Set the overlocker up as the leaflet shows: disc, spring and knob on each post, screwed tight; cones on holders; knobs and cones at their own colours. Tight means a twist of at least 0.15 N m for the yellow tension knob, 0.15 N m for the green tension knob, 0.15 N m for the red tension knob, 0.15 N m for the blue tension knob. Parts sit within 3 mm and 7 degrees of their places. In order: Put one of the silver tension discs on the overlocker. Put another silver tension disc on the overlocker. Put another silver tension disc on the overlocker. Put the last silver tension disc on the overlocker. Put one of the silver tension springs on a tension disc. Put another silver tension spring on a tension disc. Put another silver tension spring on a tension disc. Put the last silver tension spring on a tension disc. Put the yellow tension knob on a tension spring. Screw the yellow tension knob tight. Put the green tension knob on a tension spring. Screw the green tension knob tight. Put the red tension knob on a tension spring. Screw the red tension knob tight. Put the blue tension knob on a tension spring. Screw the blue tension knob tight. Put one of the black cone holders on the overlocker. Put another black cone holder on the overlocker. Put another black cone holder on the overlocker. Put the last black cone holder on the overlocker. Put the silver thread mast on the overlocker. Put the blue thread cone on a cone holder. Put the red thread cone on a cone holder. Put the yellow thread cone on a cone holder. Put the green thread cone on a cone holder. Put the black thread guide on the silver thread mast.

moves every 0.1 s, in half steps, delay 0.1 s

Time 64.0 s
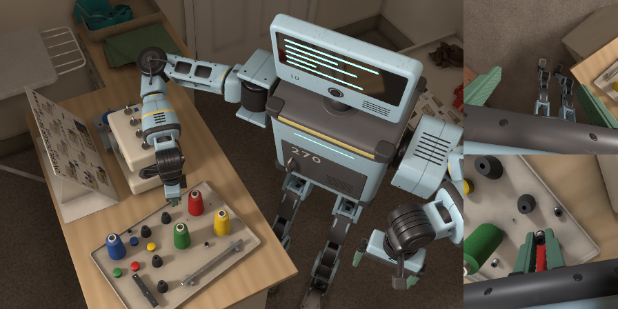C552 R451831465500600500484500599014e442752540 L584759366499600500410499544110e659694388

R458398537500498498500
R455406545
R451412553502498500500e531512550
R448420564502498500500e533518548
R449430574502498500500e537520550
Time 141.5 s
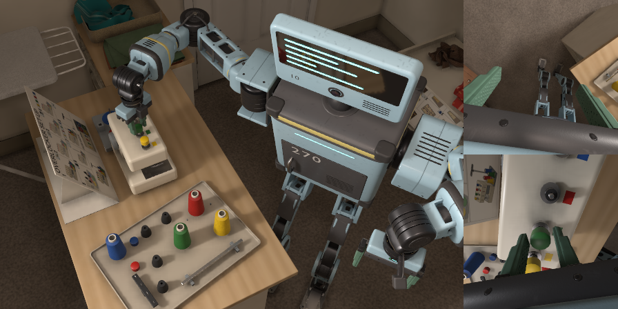C552 R423800510500600500552500586036e469745572 L584758366499600500410499544110e659694388

R500500500500388500500e500506500
R500500500500390500500
R500500500502390502500e500504500
R500498500502396502500
R500500500500434500500
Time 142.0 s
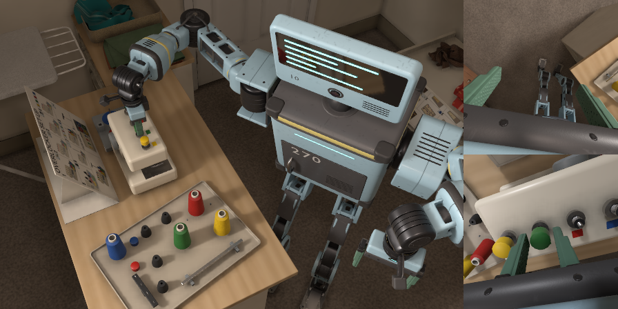C552 R423800510500600500453500588036e469746572 L584759366499600500410500544110e659694388

R500500500500476500500
R500500502500496500500
R500500500500500500492
hold
R500500500500500500492
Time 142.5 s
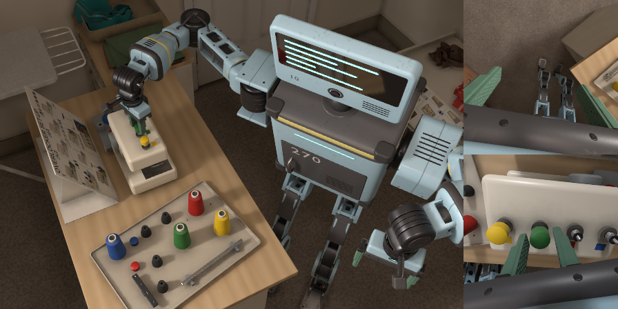C552 R423800511500600500429500570033e469746573 L584759366499600500410500544110e659694388

R500500500500500500492
hold
R500500500500500500492
R500500500500508500500
R500500500500546500500e498504498
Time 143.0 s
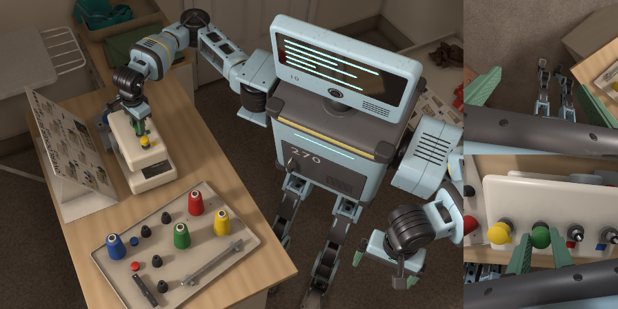C552 R423800510500600500429500571027e469746573 L584759366499600500410500544110e659694388

R500500500500588500500
R500500500500608500500e498500498
R500500502498612498500
R498500502498610498500e500500500
R498500502500610500500
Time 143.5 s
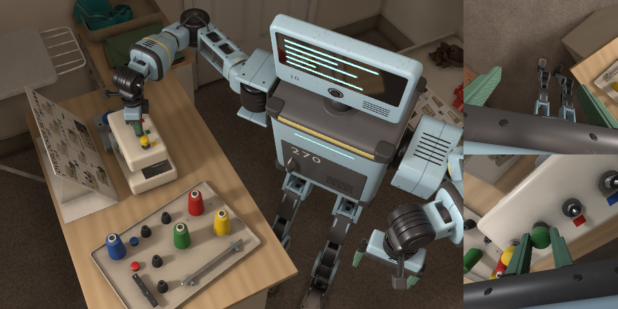C552 R423800510500600500506500600027e469745572 L584759366499600500410499544110e659694388

R498500502500612500500e500498500
R498500502500612500500
R500500502500612500500e502500502
R500500502500612500500
R500500502500612500500e502496502
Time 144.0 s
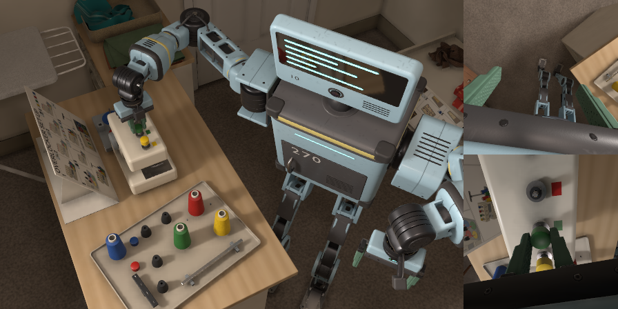C552 R423800510500600500589500546027e469745572 L584759366500600500410500544110e659694388

R500500502498612500500
R500502502498612500500e502500502
R500502502500612500500
R500502502500612500500e500500500
R500502502500612498500
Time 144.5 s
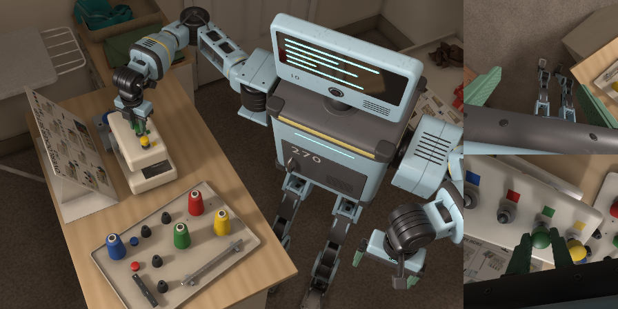C552 R423800510500600500585500447027e469744572 L584758366499600500410499544110e659694388

R500502502500610498500e500502500
R500502502498612500500
R500502502498612500500
R500502502498612498500e500494498
R500502502498612498500
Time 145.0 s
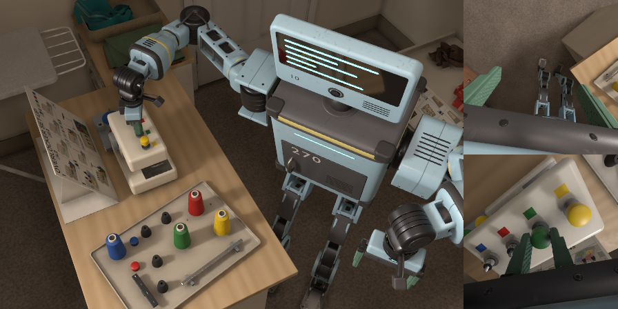C552 R423800510499600500498500400027e469743572 L584759366499600500410499544110e659694388

R500502502500612498500e500502500
R500502502500612500500
R500502500500612500500e500502502
R500502500500610500500
R500502500498610500500
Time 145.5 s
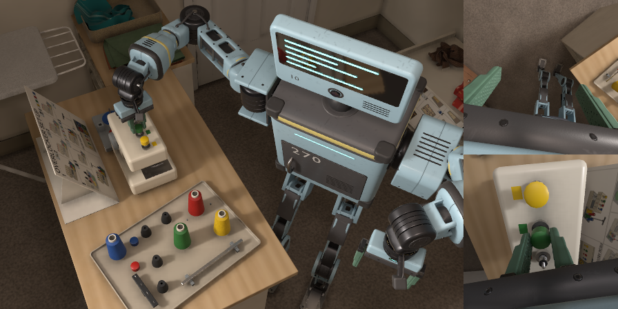C552 R423800510500600500413500451027e469742572 L584758366499600500410499544110e659694388

R500502500498612500500e502496500
R500502500498604500500
R500502500500566500500
hold
R500502500500504500500
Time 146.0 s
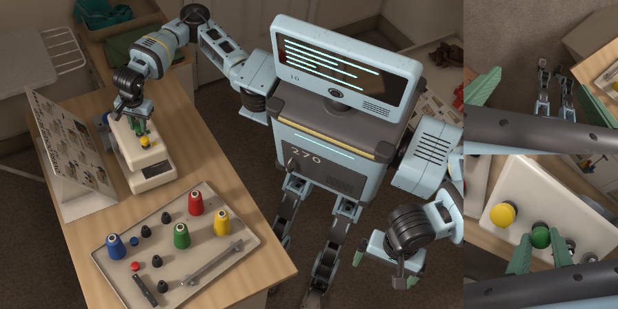C552 R423800510500600500404500529027e469741572 L584759366499600500410500544110e659694388

hold
hold
R500502500500498500514
R500502500500498500509
hold
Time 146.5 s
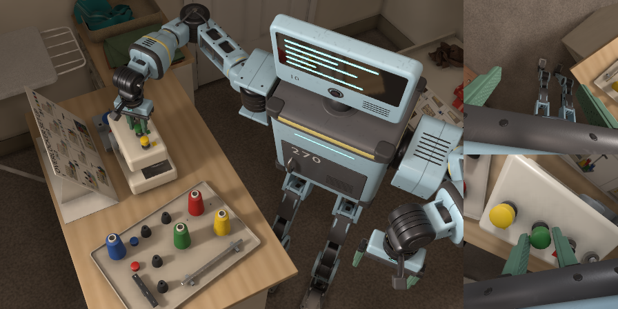C552 R423800510500600500404500529037e469741572 L584759366499600500410500544110e659694388

hold
R500498500500494500500
R500498500500454500500e500506502
R500500500500412500500
R498500500500392500500e500508502
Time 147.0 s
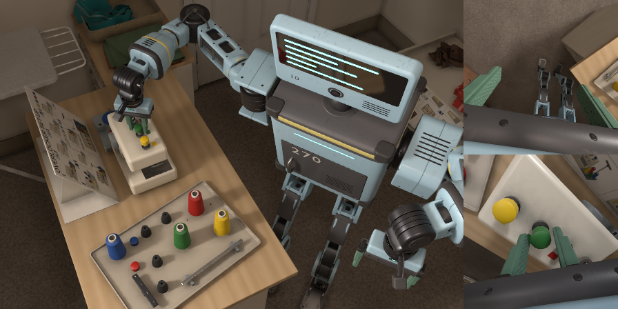C552 R423800510500600500400500506036e469741572 L584758366499600500410499544110e659694388

R500500500500390500500
R500500500500388502500e500506500
R500500500500388502500
R500500500502388500500e500506502
R500500500502390500500
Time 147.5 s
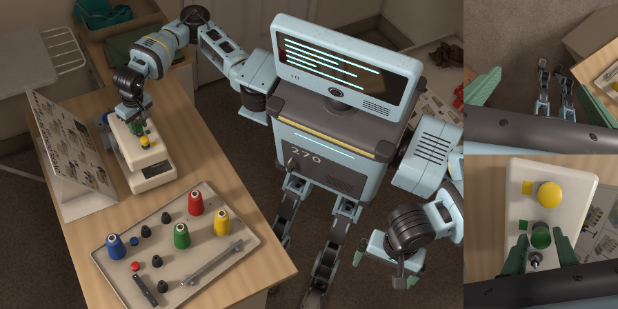C552 R423800510500600500452500412036e469743572 L584759366499600500410499544110e659694388

R500500500500390500500
R500500500500388500500e502504502
R500500500500388502500
R500500500500388502500e500508500
R500500502500388500500
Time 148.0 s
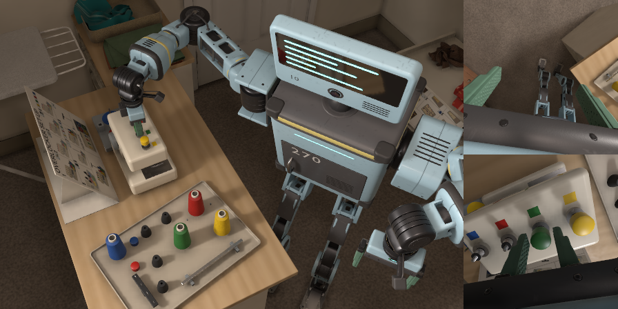C552 R423800510500600500551500414036e469744572 L584758366499600500410499544110e659694388

R500500500500390500500e498502498
R500500500500390500500
R500500500500388500500e498506498
R500500500500388502500
R500500498500388502500e500506500
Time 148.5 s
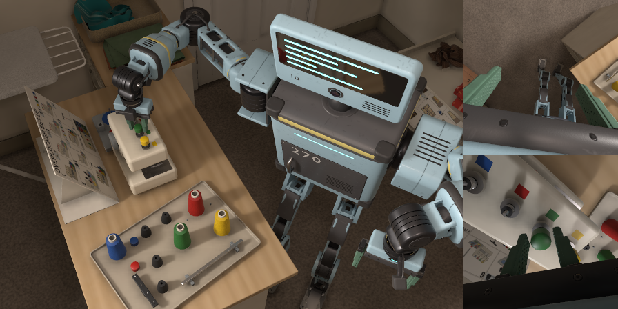C552 R423800510500600500599500490036e469744572 L584759366499600500410500544110e659694388

R500500500502390500500
R500500500502390500500e496504496
R500500500500388500500
R500500500500388500500e502506504
R500500502500388500500
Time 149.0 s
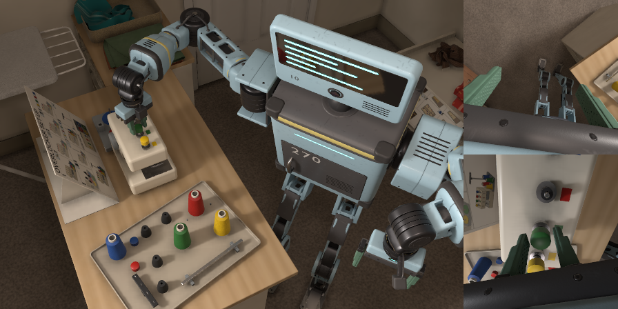C552 R423800510500600500551500586036e469745573 L584759366499600500410499544110e659694388

R500500500500390500500e500504500
R500502500502390500500
R500500500502388502500e500504500
R500500500500388500500
R500500500500396500500e500504500
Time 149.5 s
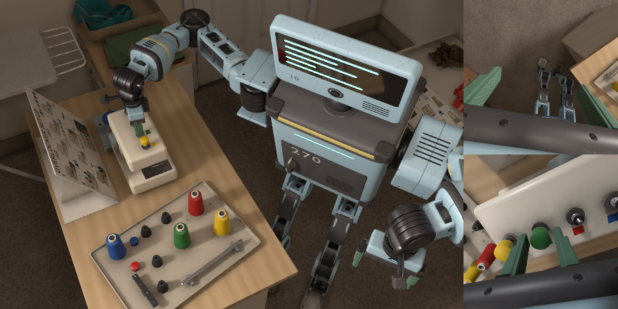C552 R423800510500600500462500592036e469746572 L584759366499600500410500544110e659694388

R500500500500434500500
hold
hold
R500500500500500500492
hold
